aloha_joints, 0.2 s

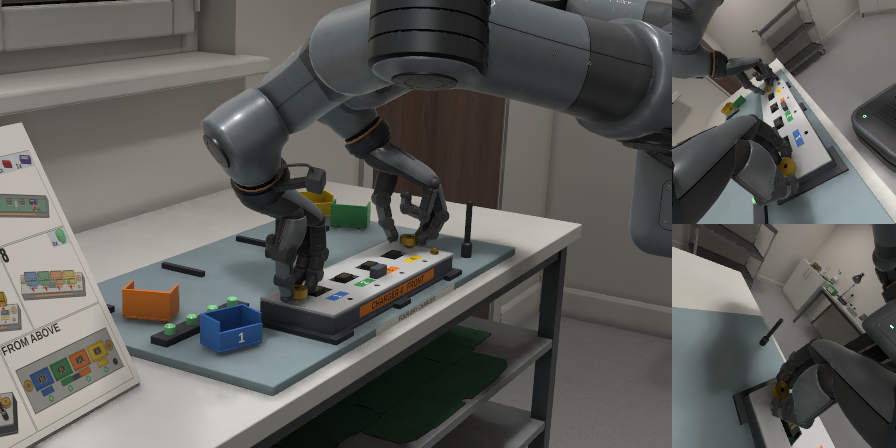R joints 91 39 -89 93 120 -105 -143, 481 -86 66, -1 1 -100, -84 -55 0, 24, tips 17 28 123, 25 68 125, 6 68 125, -13 40 59. L joints 88 85 -96 115 131 -47 -60, 491 203 66, 0 1 -100, -6 100 1, 27, tips 17 -25 123, 26 -69 124, 6 -68 124, -13 -40 66. Torso joints 514. Base. Camera -139 1297 476, 45 -85 -26, -88 -48 4
[1.532, 1.491, -1.681, 2.014, 2.289, -0.820, -1.051, 0.28, 0.017, -0.025, 0.123, 0.026, -0.069, 0.124, 0.006, -0.068, 0.124, -0.013, -0.040, 0.066, 1.594, 0.685, -1.556, 1.620, 2.086, -1.830, -2.503, 0.25, 0.017, 0.028, 0.123, 0.025, 0.068, 0.125, 0.006, 0.068, 0.125, -0.013, 0.040, 0.059, 0.514, 0.000, 0.000, 0.000]

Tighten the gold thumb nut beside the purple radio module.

[1.559, 1.555, -1.739, 2.120, 2.155, -0.668, -0.795, 0.23, 0.017, -0.029, 0.123, 0.025, -0.066, 0.124, 0.006, -0.064, 0.124, -0.013, -0.040, 0.066, 1.608, 0.666, -1.573, 1.666, 2.002, -1.859, -2.633, 0.24, 0.017, 0.030, 0.124, 0.025, 0.069, 0.125, 0.006, 0.069, 0.125, -0.013, 0.040, 0.067, 0.514, 0.000, 0.000, 0.000]
